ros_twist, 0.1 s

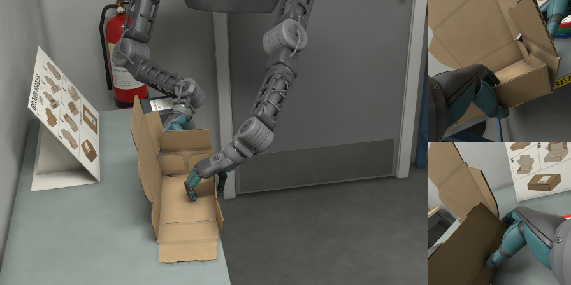R 627 2 876, 69 51 -51, 53 -84 -12, 89, tips 15 -4 125, 21 103 125, 4 98 125, -12 95 122. L 710 119 831, 1 -19 -98, -48 86 -17, 53, tips 14 -12 124, 21 -82 125, 4 -78 123, -13 -82 121. Base. Camera 2157 675 1897, -81 -29 -51, -31 95 -5

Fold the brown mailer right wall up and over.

right_twist: {linear: {x: 0.004, y: 0.024, z: 0.002}, angular: {x: -0.01, y: -0.02, z: -0.22}}
right_gripper: {position: 0.071}
right_thumb: {thumb_x: 0.000, thumb_y: -0.023, thumb_z: 0.002}
right_index: {index_x: 0.000, index_y: 0.015, index_z: -0.004}
right_middle: {middle_x: 0.000, middle_y: 0.000, middle_z: 0.000}
right_ring: {ring_x: 0.000, ring_y: 0.000, ring_z: 0.000}
left_twist: {linear: {x: 0.000, y: 0.000, z: 0.000}, angular: {x: 0.00, y: 0.00, z: 0.00}}
left_gripper: {position: 0.057}
left_thumb: {thumb_x: 0.000, thumb_y: 0.000, thumb_z: 0.000}
left_index: {index_x: 0.000, index_y: 0.000, index_z: 0.000}
left_middle: {middle_x: 0.000, middle_y: 0.000, middle_z: 0.000}
left_ring: {ring_x: 0.000, ring_y: 0.000, ring_z: 0.000}
cmd_vel: {linear: {x: 0.000, y: 0.000}, angular: {z: 0.00}}
